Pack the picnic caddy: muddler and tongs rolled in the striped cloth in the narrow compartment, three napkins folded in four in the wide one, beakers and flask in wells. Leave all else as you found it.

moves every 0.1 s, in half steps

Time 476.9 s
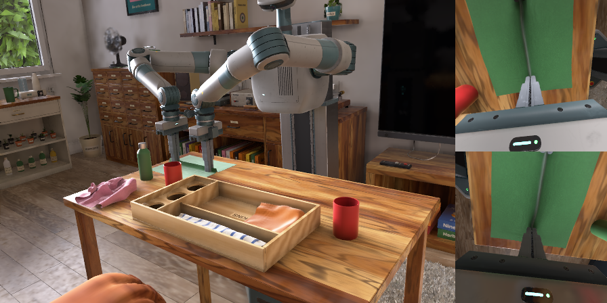C517 R442622611500600500436500423002e411519674 L477622581500600500564500577003e537517521

hold
R503502497 L503504497498500501497
R503496497 L503498497
R506482498 L504484499
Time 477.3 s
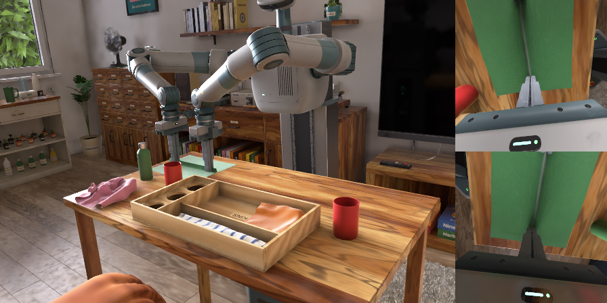C517 R442621611500600500436500423002e411519674 L477621581500600500564500577002e537517521

R507466499e502492571 L506468501e462480542
R508448501e503484576 L508450501500500500500e466470541
R509438505502500499500e505480581 L508438504e466466541
R510432510503500497500 L509434508502500499500e464464545
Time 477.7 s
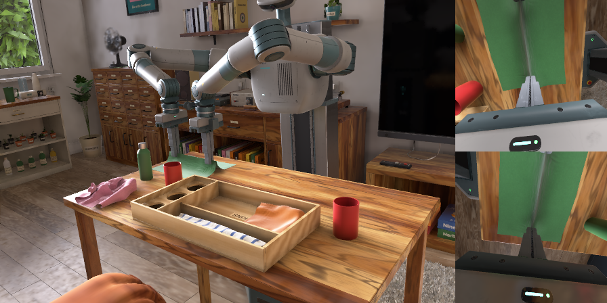C517 R442613611500600500436500423002e411515675 L478613581500600500564500577002e539511521

R510432515505500496500 L508434516503500497500
R510434525506500495500 L510438528506500495500
R511438535508500494500 L511442535508500494500
R512440542509500492500 L512444542509500492500
